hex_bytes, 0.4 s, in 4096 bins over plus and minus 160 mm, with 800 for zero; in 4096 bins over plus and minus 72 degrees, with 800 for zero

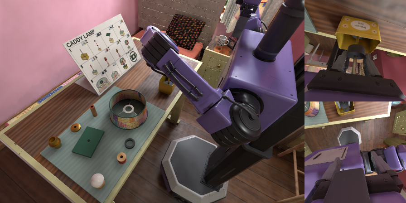R 342 270 600, 0 100 0, 46 0 89, 94. L 134 556 678, 55 79 -26, 43 0 90, 51. Base. Camera 1436, 4 77 64, 100 -5 0

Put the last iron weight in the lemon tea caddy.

8008008008008008000009568039D4800800800948800800800
